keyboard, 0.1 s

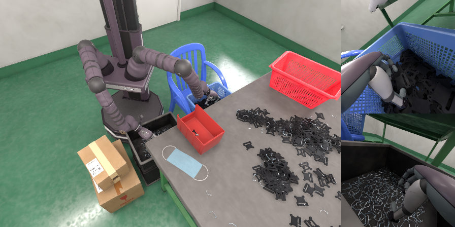R -128 1266 743, 37 92 13, 74 -21 -63, 33, tips 15 7 126, 15 76 127, 6 35 79, -9 32 70, -22 31 62. L 346 1156 998, 6 100 -8, -91 3 -41, 33, tips 15 -7 126, 15 -76 127, 7 -35 79, -9 -32 70, -23 -32 62. Camera 1649, 0 79 61, 100 0 0

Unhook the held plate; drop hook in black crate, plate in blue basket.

R> a1 r6 w1 L> a1 r7 x1
